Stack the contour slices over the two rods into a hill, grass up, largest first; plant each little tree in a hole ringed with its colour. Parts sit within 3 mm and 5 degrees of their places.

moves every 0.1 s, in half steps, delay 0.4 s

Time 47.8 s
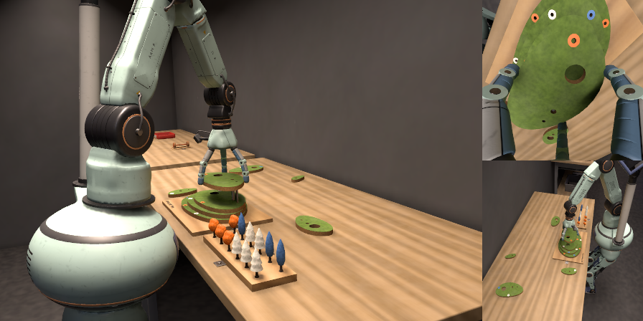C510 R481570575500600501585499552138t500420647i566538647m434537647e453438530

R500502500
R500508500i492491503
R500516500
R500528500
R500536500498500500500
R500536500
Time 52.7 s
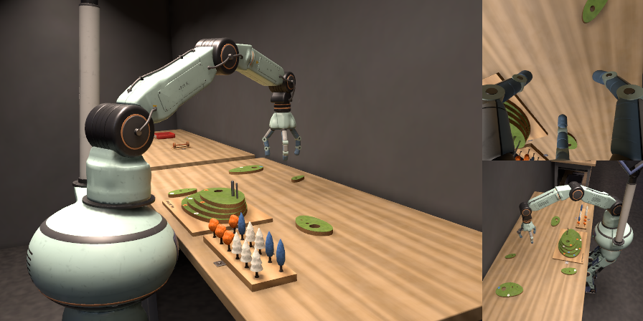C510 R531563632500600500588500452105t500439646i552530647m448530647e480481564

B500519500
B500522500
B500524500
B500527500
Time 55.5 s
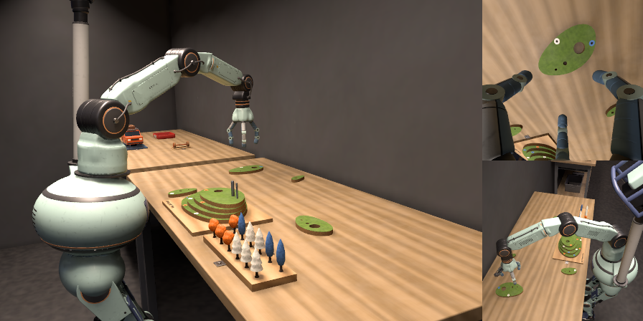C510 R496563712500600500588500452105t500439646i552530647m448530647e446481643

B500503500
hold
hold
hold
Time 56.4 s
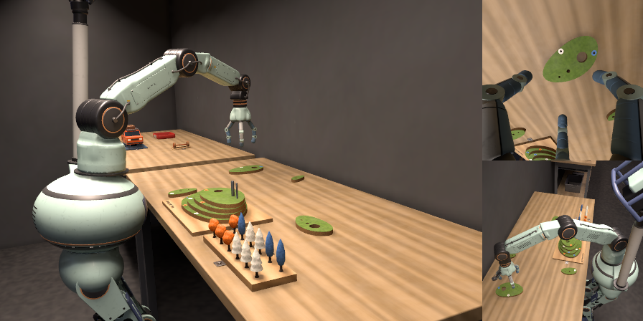C510 R494563717500600500588500452105t500439646i552530647m448530647e443481649

R500574500
R500576498
R500572500
R500566500t500508501i496498500m504498500
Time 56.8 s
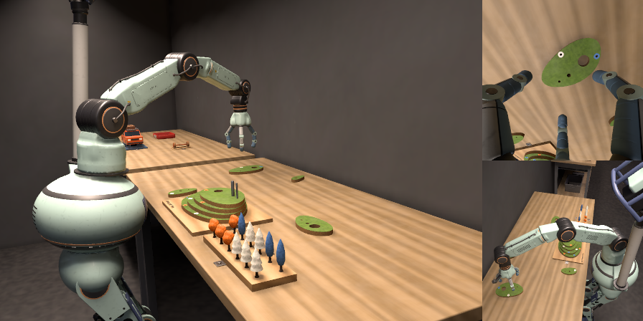C510 R493570718500600500588500452105t500439646i552530647m448530647e444485651

R500546500t500513501i491495500m510494500
R500530500t500511500i491495500
R500514500t500498500i499500500m501500500
R500506500t500500499i497498500m504497500
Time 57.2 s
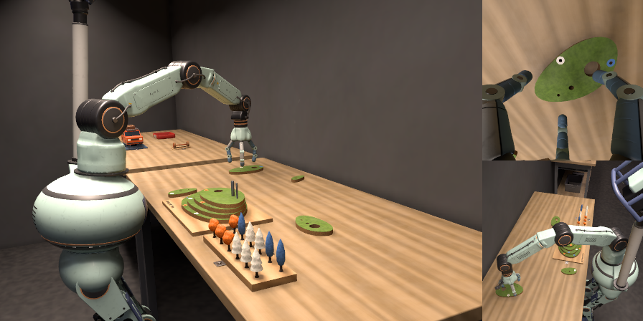C510 R493587718499600500588500452105t500439646i552530647m448530647e446492654

Rt500505499i492496499m509494499
Ri490494499m511494499
R498498500t500510500i487493499m513493499
R500486500m513493499
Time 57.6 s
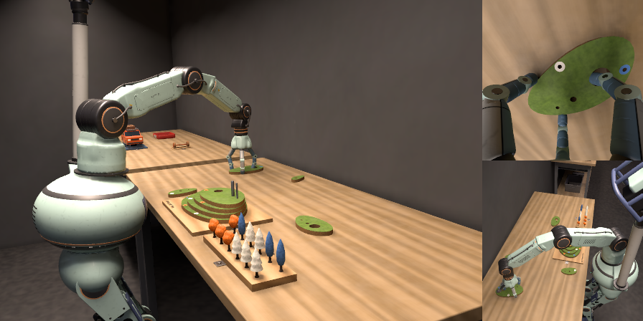C510 R493594718500600500588500452091t500448647i547527647m453527647e446497655

R500468500t500510499
R500444496
R500426488500498500500
R499414464500492500500
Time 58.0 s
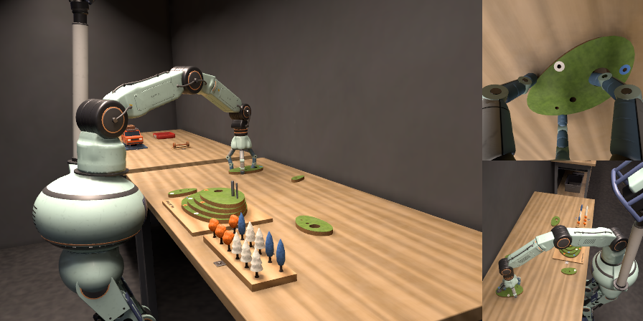C510 R493594718500600500588500452089t500448647i545526647m455526647e446496654

R497416436500484500500
R492424410500476500500
R490440392498472502500
R492466384498472502500
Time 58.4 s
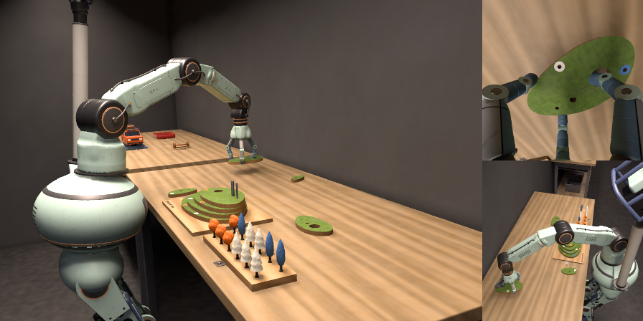C510 R493581716500600500588500453088t500448646i545526647m455526647e445489652

R492488382498470500500
R492498380498470500500
R492500380498470502500
R492500380500470502500
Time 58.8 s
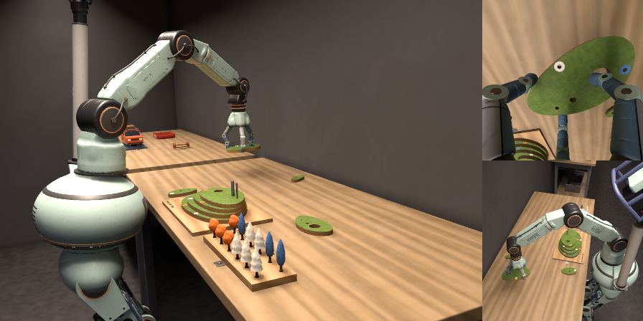C510 R492566695500600501595500470088t500448646i545526647m455526647e441467639

R492500382500472500500
R492500380498470500500
R490500382498470500500
R492500384498472500500
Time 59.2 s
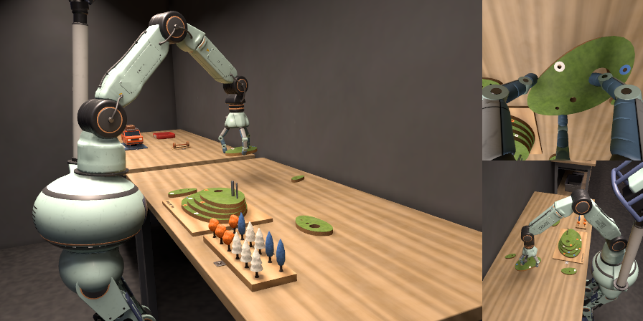C510 R491565669500600501600500493088t500448646i545526647m455527647e438453624

R492498384498470500500
R492498384498470500500
R492500382498472500500
R494500382498470500500
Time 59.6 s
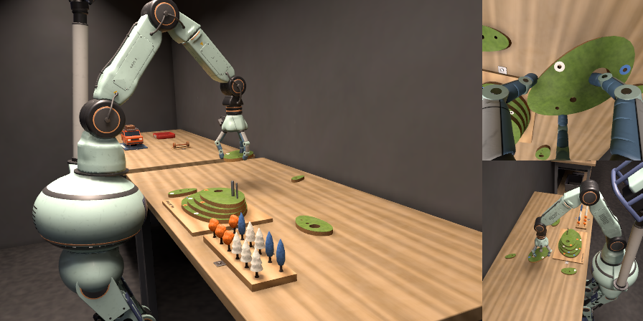C510 R489565643500600501599500515088t500448646i545526647m455527647e434445611

R494500382498470500500
R492500382498470500500
R492500380498470502500
R494500380498472500500
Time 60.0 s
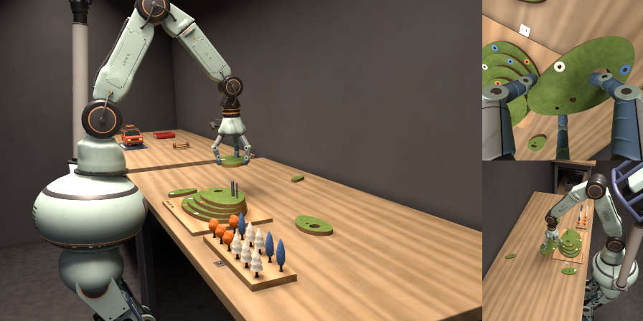C510 R488565617500600501593499537088t500448646i545526647m455526647e431440600

R494500384498472500500
R494500390498472500500
R494500402498476500500
R497500426498482500500
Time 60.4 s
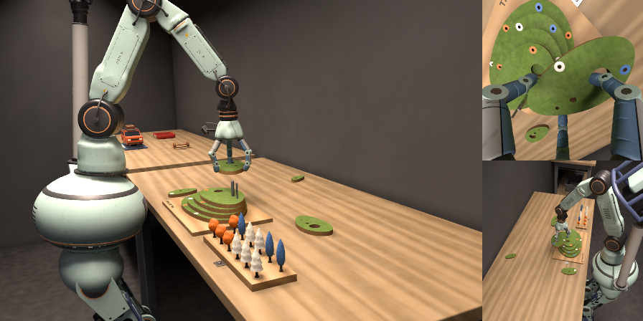C510 R486565591500600501582499557088t500448646i545526647m455527647e429438591

R499500452498488500500
R502500476498494500500
hold
R500500500
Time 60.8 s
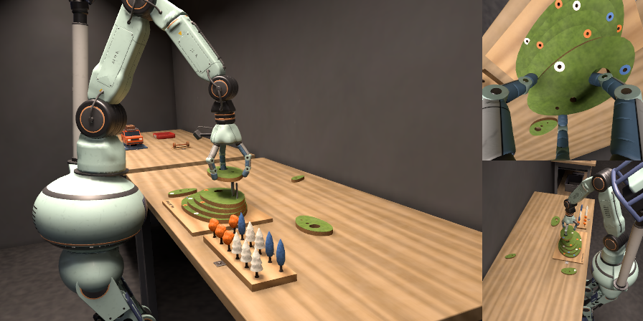C510 R485565568500600501569499572088t500448646i545526647m455526647e429438582

R500500502498500500500
Ri487494499m512491499
hold
hold
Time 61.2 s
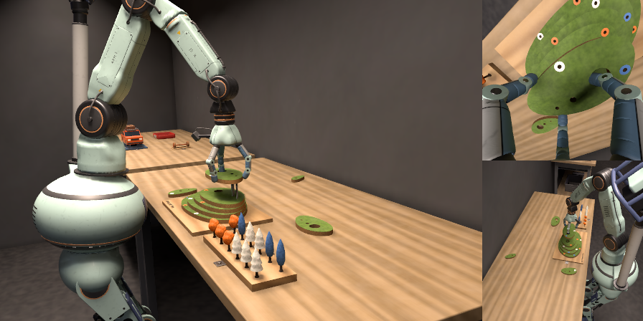C510 R485565563500600501566499575088t500448646i545526647m455526647e429438580

R500504498
R500512498
R500518500i488493499m513493499
R502520500
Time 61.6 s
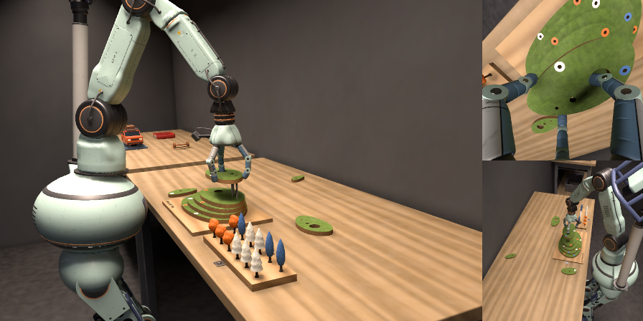C510 R485565563500600500566500575088t500448646i545527647m454526647e429438580

R500516500
R500512500
hold
hold
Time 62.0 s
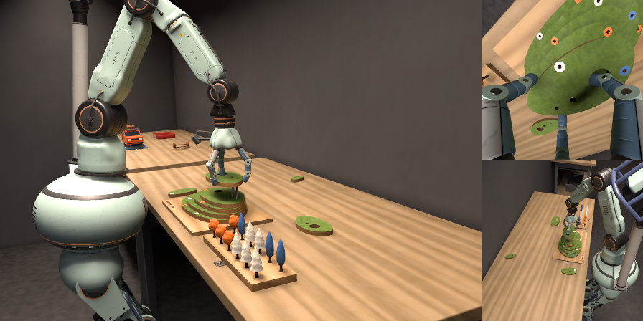C510 R485568563500600500566500575088t500448646i545526647m454526647e431439580

hold
R500510500
R500522500
R500530500
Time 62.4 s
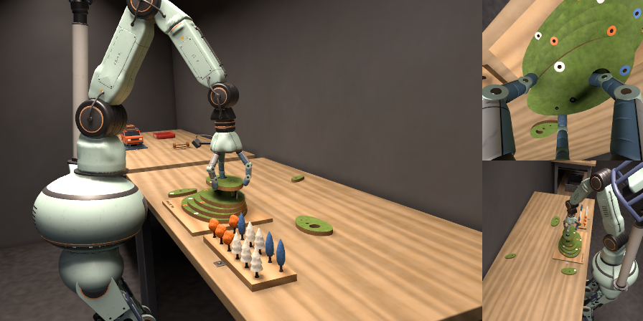C510 R485571563500600500566500575088t500448646i545526647m454526647e433440579

R500534500
R500528500
R500520500t500507499i491495499m510495499
R500510500t500502500i497498500m504498500
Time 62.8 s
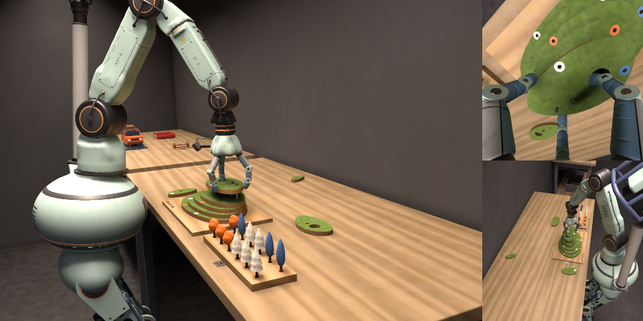C510 R485574563500600500566500575088t500448646i545526647m454526647e435441579

Rt500499500i501501500m499501500
Rt500497500i503502500m497502500
Rt500495500i504503500m496502500
Rt500494500i505503500m495503500
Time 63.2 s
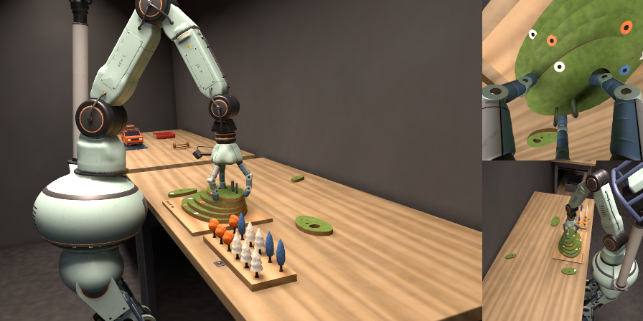C510 R485579563500600500566500575089t500448646i545526647m454526647e439444578

Rt500496500i503502500m497502500
Rm499501500
hold
hold
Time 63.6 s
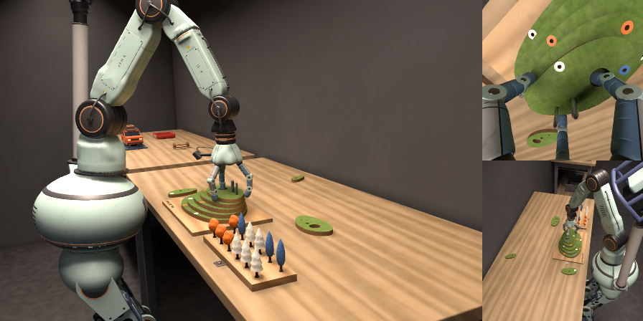C510 R485579563500600500566500575097t500444646i549529647m451528647e439444578

hold
R500486500
R502470500500498502500
R514452498500494500500
R534440495500486500500
R562444493500474500500
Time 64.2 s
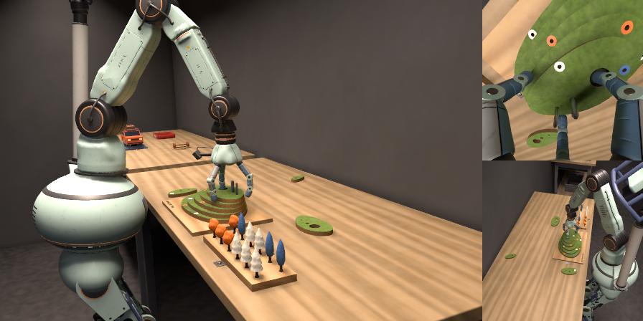C510 R485579563500600500566500575102t500441646i551530647m449530647e439444578

R588460490500464500500t500506500i495497500m505497500
R604480490500458500500i491494500m510494500
R612494488500454500500m509495500
R612500488500452500500t500507500i496497500m504498500
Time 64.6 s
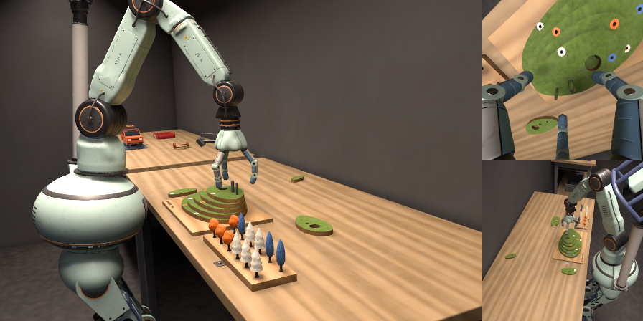C510 R490568563500600500560500580102t500441646i551530647m449530647e434441579

R614502488500452500500t500499500i498499500m502499500
R614502488500452498500t500502500i493496499m506496499
R614502488502454498500t500501500i498499500m502499500
R604500488502458498500t500507500i495497500m505497500
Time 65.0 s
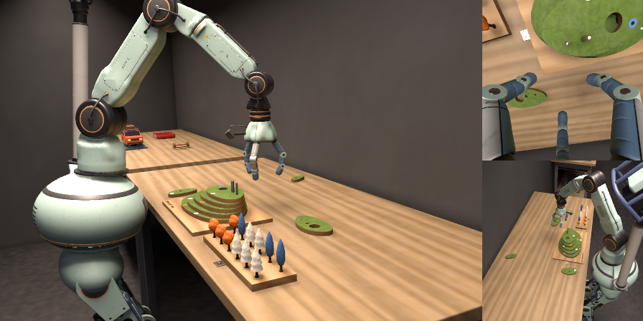C510 R513564561499600500531500595086t500447646i543525647m457525647e444447577

R592502490500462498500t500503500i503502500m498501500
R568502493500470498500
R544500495500482498500i503502500
R522498498500492496500
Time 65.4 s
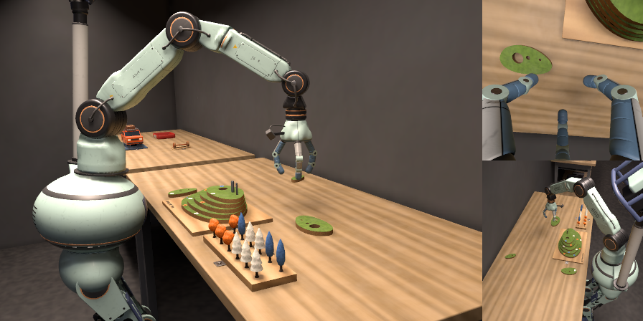C510 R538564558499600501495499600078t500450646i539523646m461523646e460462574

hold
R500500500
R500500500500500500500
hold
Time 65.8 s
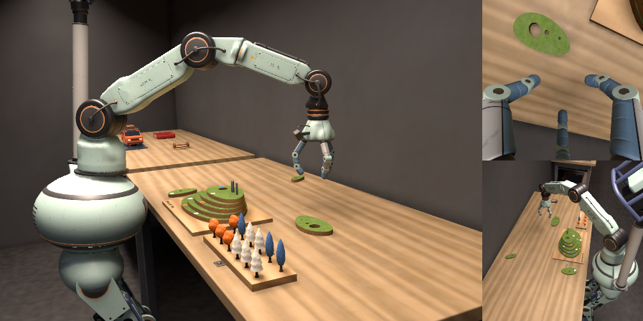C510 R551564557499600500476499597079t500452646i541524646m459523646e469476572

hold
B499499500
B492495500
B479487499
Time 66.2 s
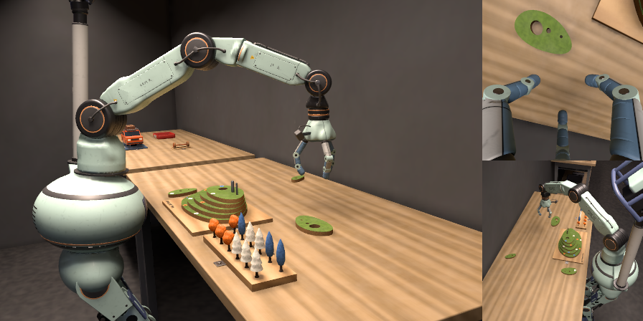C510 R551564557500600501475499597079t500452646i541524646m459524646e469477572

B468479499
B464476499
B468480499
B480488499
hold
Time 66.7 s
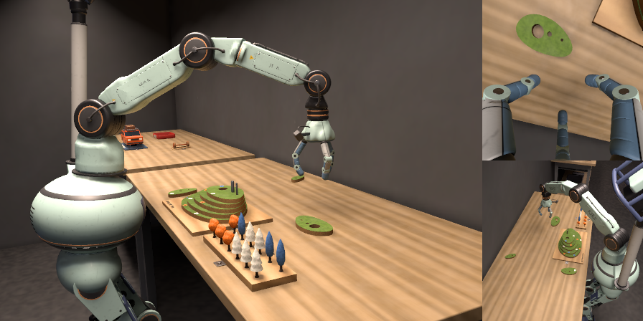C510 R549564554499600500475500597079t500452646i541524646m459524646e467477568

hold
hold
hold
hold
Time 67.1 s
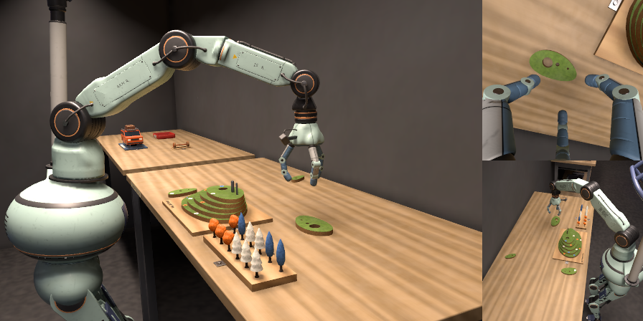C510 R539563538500600501476499597079t500452646i541524646m459524646e458477555

hold
hold
hold
hold
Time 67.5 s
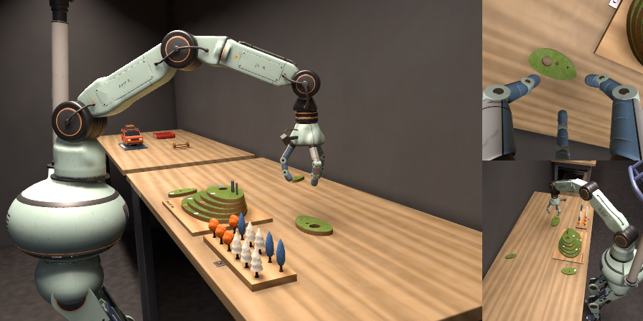C510 R540564540500600500476500597079t500452646i541524646m459524646e458477555

R500516498
R502534498
R502554500
R502568500
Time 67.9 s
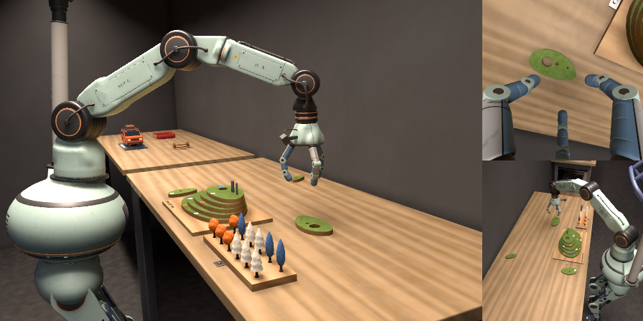C510 R540564540500600500476499597079t500452646i541524646m459524646e458477555

R500574500
R500574500
R500570500
R500564500t500506500i495497500m505497500
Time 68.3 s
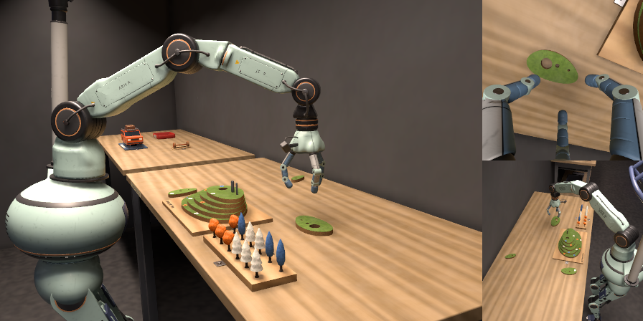C510 R540570539500600501476499597079t500452646i541524646m459524646e460480555

R500548500t500512500i490494500m510494500
R500532500t500505500i496498500m503498500
R500514500t500504499i494497499m506497499
Rt500506499i491495498m509495498
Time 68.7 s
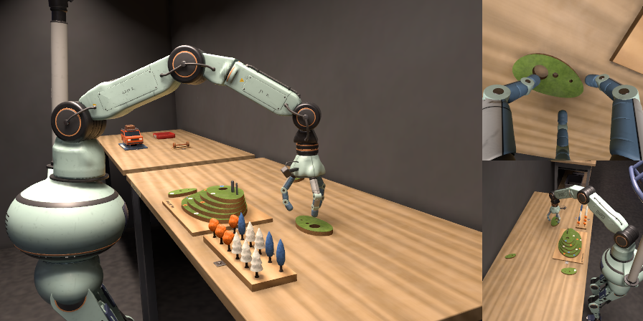C510 R540587539500600501476499597079t500452646i541524646m459524646e463488554

Rt500508498i488493497m512493497
Rm511494498
R500498500
R500486500
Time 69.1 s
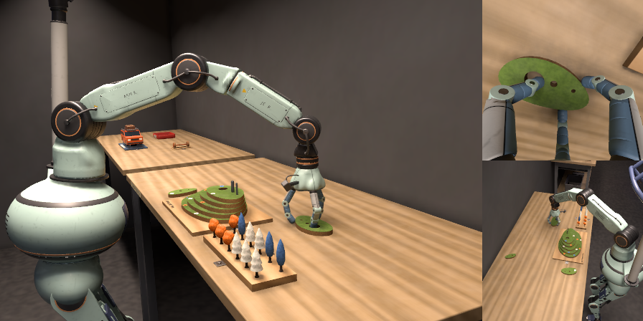C510 R540594539500600501476499597067t500459646i536521647m464520646e465492554

R500468500500502500500
R498444500500506500500
R492426502500510500500
R482418506500526500500
R474416513500546500500
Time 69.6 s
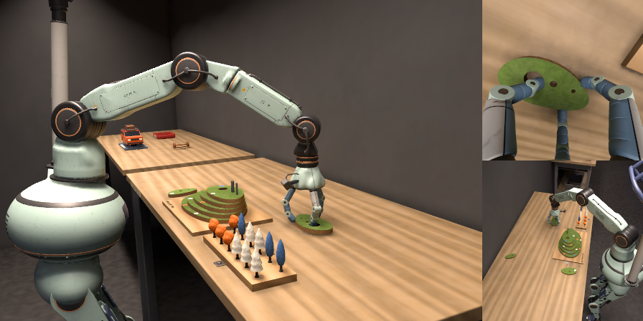C510 R540592539500600501476499597064t500461646i535520646m465519646e464491554

R464426517500560500500
R458442517500568502500
R458466517500572502500
R458486519500574502500
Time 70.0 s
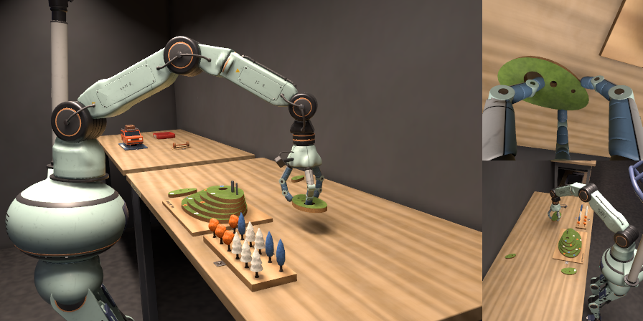C510 R537576540500600500491500600064t500461646i535520646m465519646e460481555

R458498519500574500500
R456500519500574500500
R456500519502572500500
R456500519502572500500
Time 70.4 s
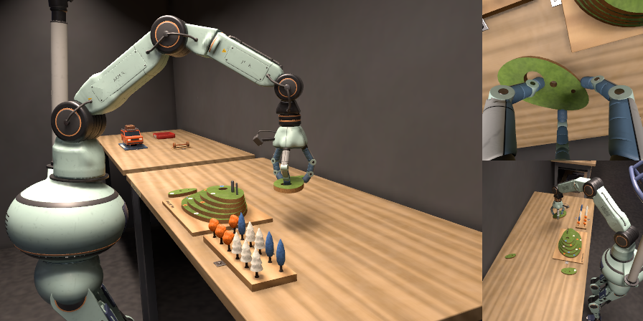C510 R528566544500600500542500591064t500461646i535520646m465519646e452467558

R456500519500574502500
R456500517500574502500
R456500517500574500500
R456500519500574500500
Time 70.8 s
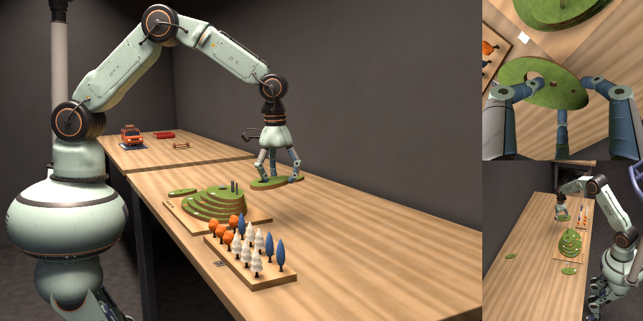C510 R519566548501600501584499554064t500461646i535520646m465519646e446459560

R458498519500572500500
R458498519502574500500
R456500519502574500500
R456500517500572502500m511495498
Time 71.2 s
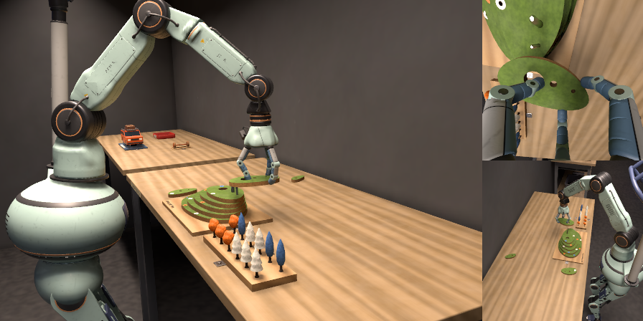C510 R509566552501600500600499500064t500461646i535520646m465519646e440453563

R456500517500572502500
R458500519500572500500
R460500517500568500500
R464500515500560500500
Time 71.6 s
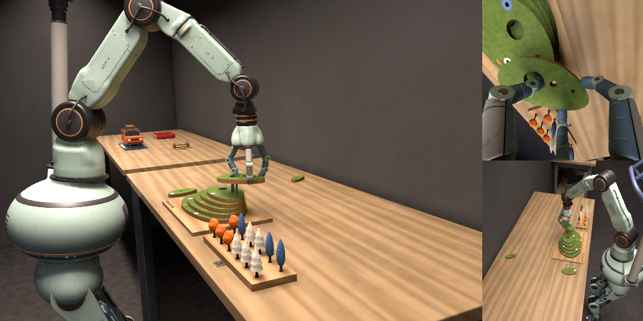C510 R499566556501600500585499447064t500461646i535520646m465519646e434448565

R474500513502546500500
R484500508502530502500
R492500502500514502500
hold
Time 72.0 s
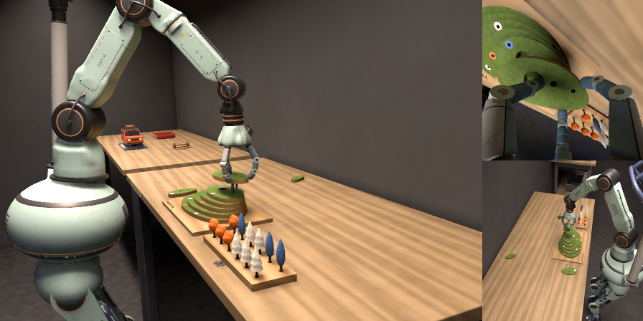C510 R490566559501600500546499411064t500461646i535520646m465520646e428444567

hold
R500506502500500500500
R502512502
R502516500500502502500
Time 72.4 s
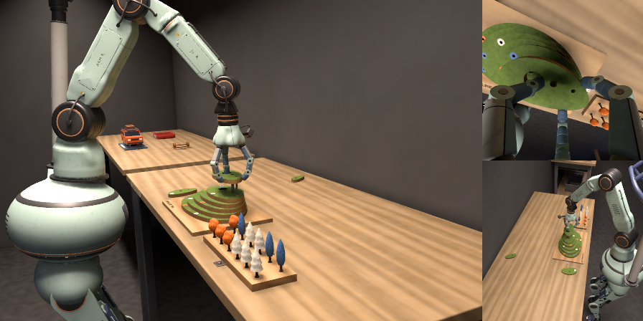C510 R487566561500600500528500404064t500461646i535520646m465520646e426442568

R500518500
R500516500500500500500
R500512500
hold
hold
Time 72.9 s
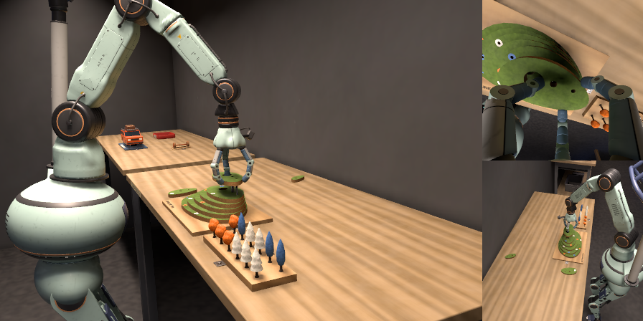C510 R487568561500600500527500404064t500461646i535520646m465520646e427443568

R500500500
hold
hold
R500506500
